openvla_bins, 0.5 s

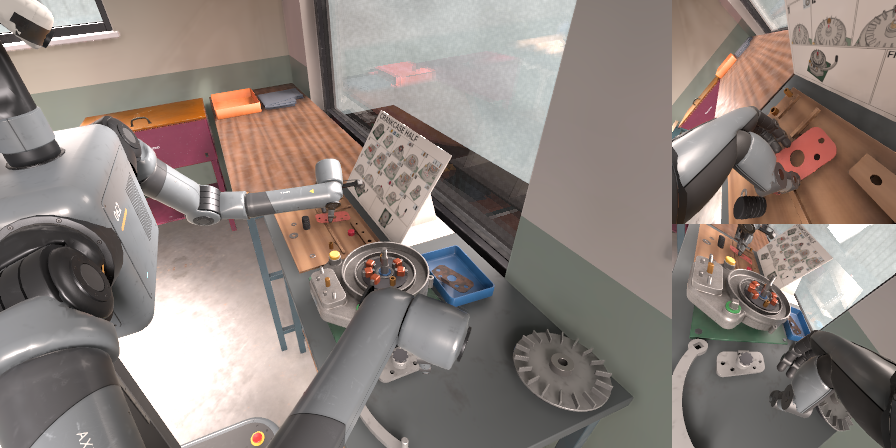R 162 230 641, 9 82 57, 36 -56 75, 30, tips 17 24 123, 26 70 125, 6 70 124, -13 41 66. L -24 -37 1217, 1 84 55, 21 54 -82, 39, tips 16 -16 124, 26 -70 125, 6 -73 124, -13 -41 62. Base. Camera 702, -8 -81 -58

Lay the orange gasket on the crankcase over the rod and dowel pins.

128 128 128 128 128 128 81 128 128 128 128 128 128 128 128 128 128 128 128 127 118 110 129 135 133 65 128 128 128 128 128 128 128 128 128 128 128 128 128 128 128
